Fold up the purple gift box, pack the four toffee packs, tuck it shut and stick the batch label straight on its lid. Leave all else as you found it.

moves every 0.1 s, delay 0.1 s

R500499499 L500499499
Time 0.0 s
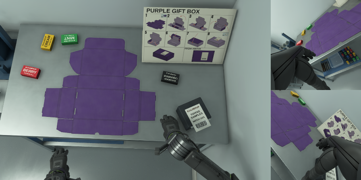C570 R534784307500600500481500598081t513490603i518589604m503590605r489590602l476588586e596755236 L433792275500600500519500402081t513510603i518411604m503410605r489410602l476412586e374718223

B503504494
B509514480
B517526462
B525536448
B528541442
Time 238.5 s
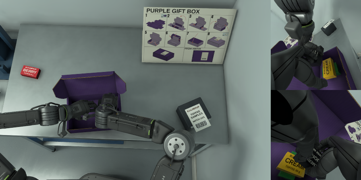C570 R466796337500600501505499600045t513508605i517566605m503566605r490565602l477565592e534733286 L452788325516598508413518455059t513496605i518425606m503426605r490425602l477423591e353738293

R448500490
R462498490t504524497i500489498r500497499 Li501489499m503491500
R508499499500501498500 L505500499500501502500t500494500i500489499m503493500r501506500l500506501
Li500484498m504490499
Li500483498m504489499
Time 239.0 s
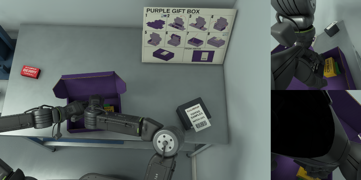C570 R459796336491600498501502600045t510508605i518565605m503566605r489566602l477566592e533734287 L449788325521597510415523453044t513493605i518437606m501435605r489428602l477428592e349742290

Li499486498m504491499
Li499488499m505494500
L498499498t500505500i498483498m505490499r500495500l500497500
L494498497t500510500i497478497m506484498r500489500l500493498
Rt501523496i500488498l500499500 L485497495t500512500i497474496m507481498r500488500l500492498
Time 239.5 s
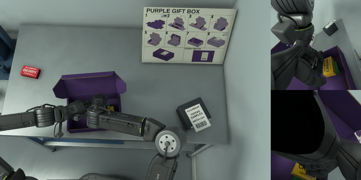C570 R461796337494600499502501600045t511508605i518565605m503566605r489566602l477566592e533733287 L449789325519598509414521453058t513495605i519426605m502424604r489425603l477426592e349742290

R499501498501501497500 L473495494t500508500i496477495m508484498l500493497
L462488496e471530472
L453478501500500501500i499494498m505496499l500498499
Rt499523496 L452468508499499501500i500508503m499507502
L454459514499498501500i500513505m497510503
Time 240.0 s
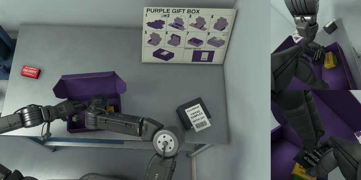C570 R460796336496600500503500600045t511508605i518565605m503566605r489566602l477566592e531733287 L434783325518598509414520453081t513503605i518406602m508409603r489418603l477420590e339751280

L458453518498498501500i500512504m497510502
L459449521498497501500i500507502m498505501
L459449523498496501500m498502500
L458452526498495501500
L457461530498493502500
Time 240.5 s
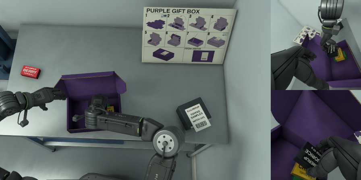C570 R461796336497600500503500600045t511508605i518565605m503566605r489566602l477566592e531733287 L418765334516598507416518448073t513503605i517418606m504418605r489418603l477419589e337753276

L455473537498490502500
L456490541497487503500e504491504
Rt499523496 L457507545497485504500
L460522545498483504500
L463532544498482504500
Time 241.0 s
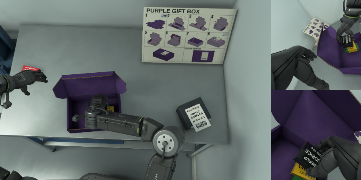C570 R461796336497600500503500600045t510508605i518565605m503566605r489566602l477566592e531733287 L401762349512599505425513435072t513503605i517418606m504418605r490418603l477419589e338750277

L466539543498482504500
L469543543498482505500
L471546542498482505500
L471546542499482504500
L471547542499482504500
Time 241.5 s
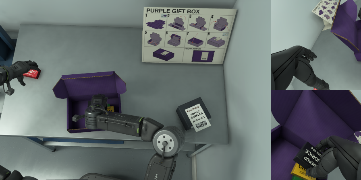C570 R461796336497600500503500600045t510508605i518565605m503566605r489566602l477566592e531733287 L388778366506600503442506419072t513503605i517418606m504418605r490418603l477419589e340752281

L471546542499482504500
Rt498523496r501497500l501498500 L471546542498482504500
L470546542498482504500
L469545543498482505500
L468544543499481505500
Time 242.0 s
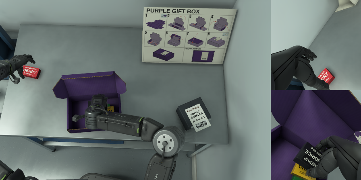C570 R461796336497600500503500600045t509508604i518565605m503566605r490567602l478567591e531733287 L377796383501600500462501407072t513503605i517418606m504418605r490418603l477419589e345753290

L473536535499484504500
L483523522
hold
R501499498t501524496i499489498l499498500 L497503503
L499500500501499501500
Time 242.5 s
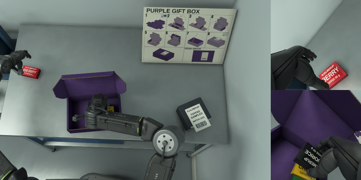C570 R461796336497600500503500600045t509508604i518565605m503566605r490567602l478567591e531733287 L370806392498600499475498403072t513503605i517418606m504418605r490418603l477419589e351754297

hold
hold
R487502499500498498500
R474505498501496497500
R462507497501494495500
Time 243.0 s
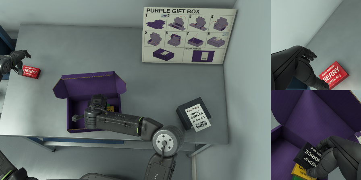C570 R458797336498600500502500600045t509508604i517565605m503566605r490566602l477566591e528733288 L370806393497600499476499403072t513503605i517418606m504418605r490418603l477419589e351754297

R458509497501494495500e458504511
R460514497501494495500e460510512
R466521497501494496500e468524515
R477529497e482537517
R488536498e494547517
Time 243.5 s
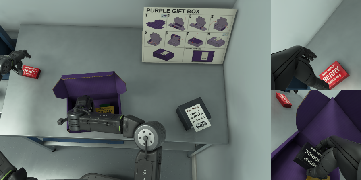C570 R444803336505600501494500600045t509508604i517565605m503566605r490566602l477566591e515739293 L369806393498600499476499403072t513503605i517418606m504418605r490418603l477419589e351754297

R497541499e500555516
R501542499e505557513
R502541499e506552509
R502537499e502544506
R502530499e502532503
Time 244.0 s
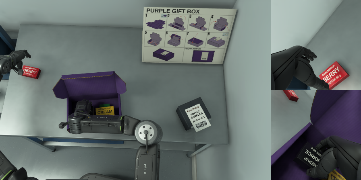C570 R443819336505600501493499600045t509508604i517565605m503566605r490566602l477566591e516759298 L369806393498600499476499403072t513503605i517418606m504418605r490418603l477419589e351754297

R502523499e500526502
R502514498
hold
hold
hold
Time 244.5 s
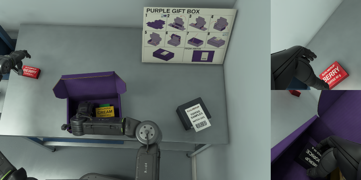C570 R443824336505600501493499600045t509508604i517565605m503566605r490567602l477567591e516764299 L369806392498600499476499403072t513503605i517418606m504418605r490418603l477419589e351753297

Rt502523496i500489498r499497499l501497500
hold
R501499499
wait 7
R501499499
hold
hold
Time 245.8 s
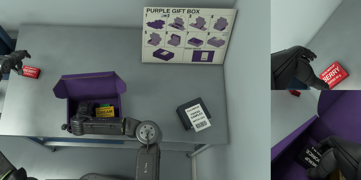C570 R443824336505600501493499600045t510508604i518565605m503566605r489566602l477566591e517764299 L369806393498600499476499403072t513503605i517418606m504418605r490418603l477419589e351753297

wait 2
Rt500513499i500494499m500497499r500499500l500499500
Rt500501500i500499500m500499500r500499500l500499500
Rt500499500i500501500m500501500r500501500l500501500
Rt500499500i500502500m500502500r500502500l500502500
Rt500499500i500502500m500503500r500503500l500503500
Rt500498500i500503500m500503500r500503500l500503500
Rt501495500i500508500m500507500r500507500l500507500
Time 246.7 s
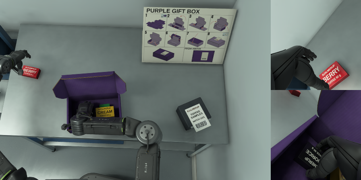C570 R443824336505600501493499600050t510505604i518567605m503568605r489569602l477569591e517764299 L369806393498600499476499403072t513503605i517418606m504418605r490418603l477419589e351753297

Rt502497500l500508500
Rt502499500
Rt502501500
Rr501501500
Rt501501500
hold
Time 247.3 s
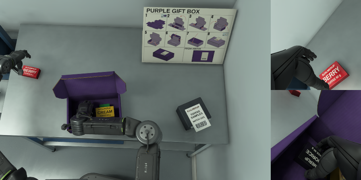C570 R443824336505600501493499600059t513503604i518575605m503575605r490576602l477577591e517764299 L369806393498600499476499403072t513503605i517418606m504418605r490418603l477419589e351753297

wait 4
R501500499
hold
hold
L500511497501499499500
L500523496
R501499499 L500531496501498499500
L500533496
L500531497501499499500
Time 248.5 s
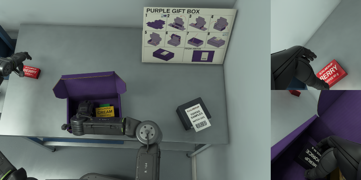C570 R443824336505600501493499600059t513503604i518575605m503575605r490576602l477577591e517764298 L369812392499600500477500403072t513503605i517418606m504418605r490418603l477419589e350756297

L500528497
L501526498
L501522498
L501516498
hold
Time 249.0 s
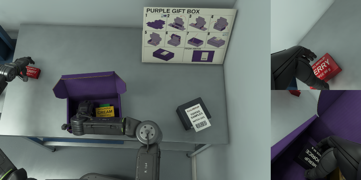C570 R443824336505600501493499600059t513503604i518575605m503575605r490576602l477577591e517764298 L369823392499600501478500403072t513503605i517418606m504418605r490418603l477419589e350760298

hold
hold
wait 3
L502498498
hold
L502498498
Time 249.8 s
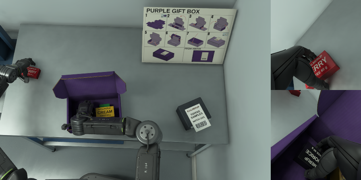C570 R443824336505600501493499600059t513503604i518575605m503575605r490576602l477577591e517764298 L369825392499600501478501403072t513503605i517418606m504418605r490418603l477419589e350761298

hold
hold
Lt500496500i500504500m500505500r500504500l500505502
hold
Lt500496500m500505500r500504500l500505502
Lt500496500i500503500m500505500r500504500l500505501
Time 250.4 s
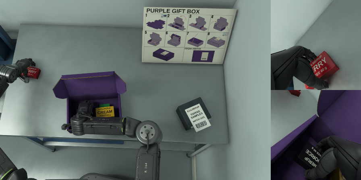C570 R443824336505600501493499600059t513503604i518575605m503575605r490576602l477577591e517764298 L369825392499600501478501403064t513499605i517422606m504423605r490421602l477424592e350761298

Lt500496500i500503500m500505500r500504500l500505500
Lt500496500i500503500m500505500r500504500
Lt500496500i500503500m500505500r500504500l500503500
Lt500496500i500503500m500505500r500504500l500504500
Lt500496500i500503500m500505500r500504500l500505500
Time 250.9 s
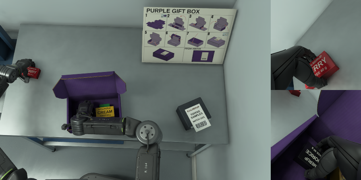C570 R443824336505600501493499600059t513503604i518575605m503575605r490576602l477577591e517764298 L369825392499600501478501403053t513494605i517426606m504431605r490428602l477431592e350761298

Lt500496500i500504500m500505500r500505500
Lt500501500m500505500r500505500l500501500
Li500504500m500499500r500505500l500499500
Li500504500m500499500r500505500
Li500504500r500505500
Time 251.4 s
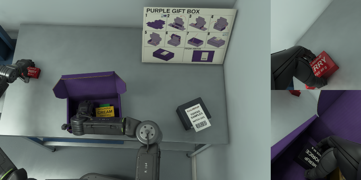C570 R443824336505600501493499600059t513503604i518575605m503575605r490576602l477577591e517764298 L369825392499600501478501403050t513494605i517432606m504433605r490434603l477433592e350761298

Li501505500r500501500l500499500
Li501505500
Li500501500r500501499
Lt500491499i500504499m500502499
Lt501482499i499508499m500505499r500502499
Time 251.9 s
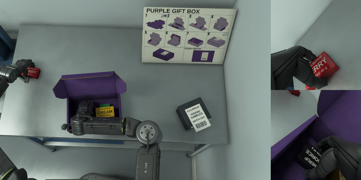C570 R443824336505600501493499600059t513503604i518575605m503575605r490576602l477577591e517764298 L369825392499600501478501403049t513495605i518435606m504433605r490436602l477433592e350761298

Lt501477497i500511498m500506499r500503500l500501500
Li500512498
Lt501478497i500514497m500506499
Li499515497r500504499
Lt500478497l500501500
hold
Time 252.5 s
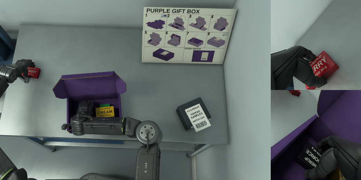C570 R443824336505600501493499600059t513503604i518575605m503575605r490576602l477577591e517764298 L369825392499600501478501403045t514493605i517435605m503435605r489436602l477433592e350761298

hold
R500484498e499481499 L501483498
R499468497500499502500e499463497 L502467498
R499452496e498448494 L505453496501502500500
R503445495500499503500e502440489 L510448492501505499500
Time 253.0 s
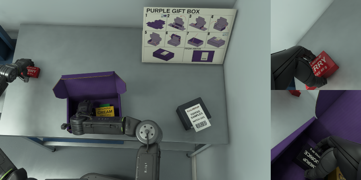C570 R443819336504600501493499600059t513503604i518575605m503575605r490576602l477577591e517756298 L370820392499600501478501403045t514493605i517435605m503435605r489436602l477434592e349758297

R514445494501499503500e511437483 L521452485503510498500
R527451493502499503500e526446480 L532458479504515497500
R544464492503499503500e542463478 L540466475505519497500
R557478491504499503500e555480477 L544472472506521497500
R566489491505499502500e563492475 L546476471506522497500
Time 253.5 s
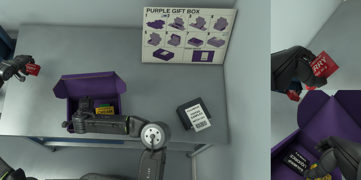C570 R451801334500600504491496600059t513503604i518575605m503575605r490576602l477577591e528737290 L379803386502600505462506408045t514493605i517435605m503435605r489436602l477434592e345755291

R569495491505499501500e565499472 L547477471506523496500
R571497491505499501500e565502467 L547478470506523496500
R571498492504499500500e565511464 L544479471506522496500t499477497r501503500l500501500
R571497494504499500500 L532485478505517497500
R571496495 L519491487
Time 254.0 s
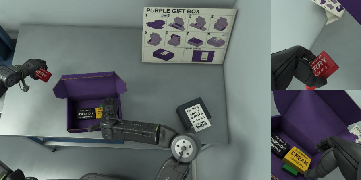C570 R478798332498599511490489599059t513503604i518575605m503575605r490576602l477577591e554738278 L397795375509599512437515423045t513493605i517435605m503435605r489436602l477435592e342756287

R571494498 L509496494
R571492499501500499500e547511450
R571491500e541511449
R571491500501499499500e536510448
R571491500
